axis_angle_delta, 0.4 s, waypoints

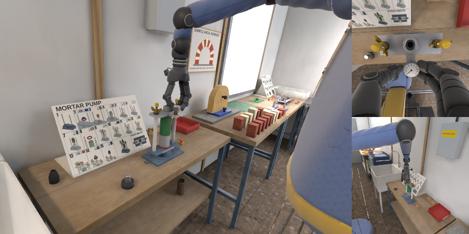R 692 -274 281, -1 -1 -100, -11 -99 1, 29, tips 0 -26 176, 15 26 178, -15 25 178. Base. Camera 149 402 528, 59 -74 -33, -76 -65 9

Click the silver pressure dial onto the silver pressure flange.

position: 0.1 0.0 0.1; rotation: 0.74 -0.44 0.51 1.0; gripper: 3.6; thumb: 0.0 -0.4 0.0; index: 0.0 0.4 0.0; middle: 0.0 0.4 0.0
base: 0.0 0.0 0.0
